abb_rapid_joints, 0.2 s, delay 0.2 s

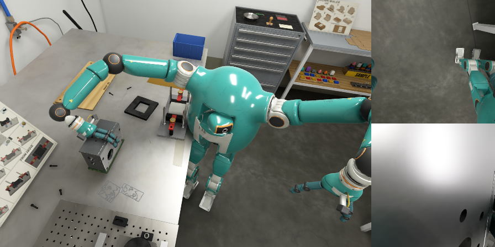R joints 101 76 -115 63 -18 91 63, 461 -354 1022, -23 68 -70, -21 67 72, 7, tips 0 23 110, 12 47 146, -12 47 146. L joints 3 129 17 94 -51 95 -75, 353 435 1192, 0 1 -100, 0 -100 -1, 126, tips 0 75 145, 12 -74 147, -12 -74 147. Torso joints 481. Base. Camera 792 155 1804, -60 -28 -75, -49 87 8
T_ROB_R: MoveAbsJ [101.4,76.1,-115.0,63.1,-17.9,90.5,63.1], vmax, fine, tool0;
T_ROB_R: g_MoveTo 6.5;
T_ROB_R: Set_thumb [0.0,23.2,110.3];
T_ROB_R: Set_index [11.5,46.7,146.0];
T_ROB_R: Set_middle [-11.5,47.0,146.1];
T_ROB_L: MoveAbsJ [2.8,129.2,16.9,94.1,-50.7,94.7,-75.3], vmax, fine, tool0;
T_ROB_L: g_MoveTo 126.1;
T_ROB_L: Set_thumb [0.0,75.1,145.4];
T_ROB_L: Set_index [11.5,-74.1,146.5];
T_ROB_L: Set_middle [-11.5,-74.1,146.5];
Set_torso [481.4];
Set_base [0.0,0.0,0.0];

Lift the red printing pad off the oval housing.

T_ROB_R: MoveAbsJ [101.2,76.3,-114.6,62.4,-17.2,91.3,62.8], vmax, fine, tool0;
T_ROB_R: g_MoveTo 112.1;
T_ROB_R: Set_thumb [0.0,-65.5,141.9];
T_ROB_R: Set_index [11.5,72.1,147.0];
T_ROB_R: Set_middle [-11.5,71.9,147.0];
T_ROB_L: MoveAbsJ [3.1,129.1,16.9,94.1,-50.8,94.8,-75.2], vmax, fine, tool0;
